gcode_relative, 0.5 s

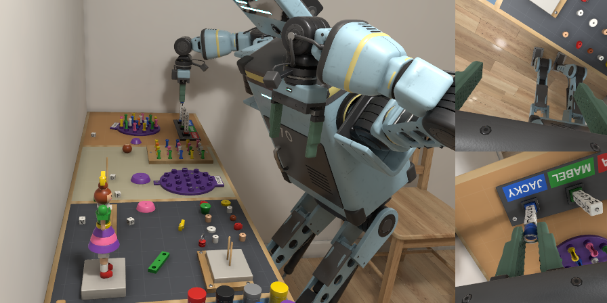R 111 -720 110, 0 0 -100, 38 93 0, 16. L 321 244 280, 0 0 -100, 0 -100 0, 110. Base. Camera 892 926 576, -49 -80 -35, -86 50 8

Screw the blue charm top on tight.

T1 G91 G1 X0.0 Y0.0 Z0.0 A-0.1 B0.0 C1.1 S27.9
